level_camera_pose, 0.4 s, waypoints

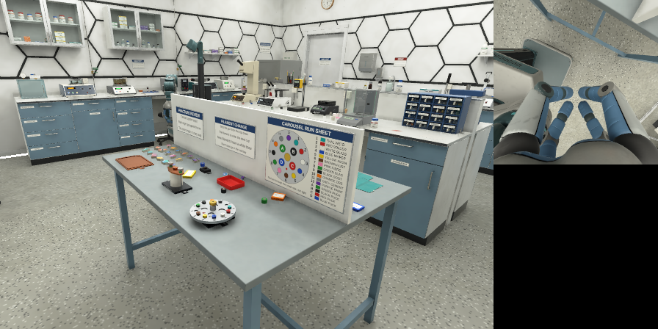R -585 426 2238, 0 100 0, -95 -1 -32, 20, tips 0 -20 157, 20 0 157, 0 20 157, -20 0 157. Base. Camera 1407, 1 33 94, 100 -2 0
R354606810500600500405499468020t500500500i500500500m500500500r500500500 B500500500

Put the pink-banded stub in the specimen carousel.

R392607810500600500405500467020t500501500
